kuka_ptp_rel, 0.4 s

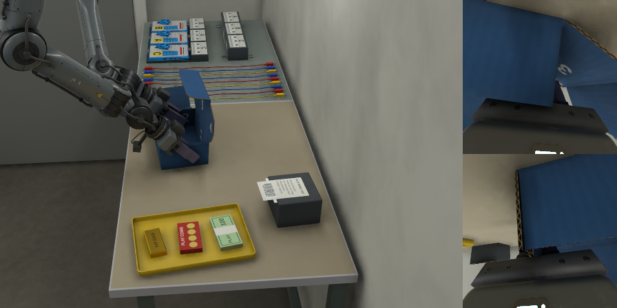R joints -24 4 -26 74 18 -8 8, 292 -125 35, 67 8 -74, -11 99 1, 14. L joints -8 7 -71 57 56 -18 43, 267 80 39, 75 7 -65, -9 100 -1, 26. Torso joints 701. Base. Camera 254 -1438 913, 9 83 -56, 99 -11 0

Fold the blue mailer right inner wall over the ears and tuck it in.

R: PTP_REL {A1 0.85, A2 -0.61, A3 -0.15, A4 -3.29, A5 0.43, A6 4.56, A7 0.59}
R: GRIP(11.1)
L: PTP_REL {A1 -6.32, A2 9.73, A3 -3.30, A4 22.18, A5 8.54, A6 -3.95, A7 -10.01}
L: GRIP(53.0)
